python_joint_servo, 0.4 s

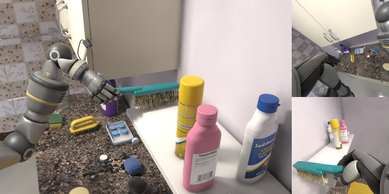R joints 69 4 13 84 -73 -104 89, 562 -465 1423, 55 -53 -65, -69 -72 0, 16, tips 13 26 104, 18 54 105, 3 55 105, -11 47 102, -24 49 91. L joints 135 18 -82 88 98 -101 72, 431 -20 1550, 0 0 -100, -100 0 0, 81, tips 13 10 103, 18 -89 104, 3 -89 105, -11 -90 102, -24 -88 86. Torso joints 385. Camera -138 -871 1877, 79 35 -50, 41 -91 1
right.servo_j([1.196, 0.065, 0.230, 1.475, -1.272, -1.816, 1.546])
right.gripper.move(0.016)
right.move_thumb(0.013, 0.026, 0.104)
right.move_index(0.018, 0.054, 0.105)
right.move_middle(0.003, 0.055, 0.105)
right.move_ring(-0.011, 0.047, 0.102)
right.move_little(-0.024, 0.049, 0.091)
left.servo_j([2.362, 0.311, -1.425, 1.538, 1.708, -1.765, 1.251])
left.gripper.move(0.081)
left.move_thumb(0.013, 0.010, 0.103)
left.move_index(0.018, -0.089, 0.104)
left.move_middle(0.003, -0.089, 0.105)
left.move_ring(-0.011, -0.090, 0.102)
left.move_little(-0.024, -0.088, 0.086)
torso.move(0.385)

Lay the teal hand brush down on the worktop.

right.servo_j([1.179, 0.053, 0.225, 1.535, -1.274, -1.825, 1.524])
right.gripper.move(0.001)
right.move_thumb(0.017, 0.055, 0.091)
right.move_index(0.017, 0.035, 0.098)
right.move_middle(0.003, 0.046, 0.101)
right.move_ring(-0.010, 0.047, 0.101)
right.move_little(-0.023, 0.050, 0.091)
left.servo_j([2.363, 0.314, -1.424, 1.542, 1.709, -1.766, 1.253])
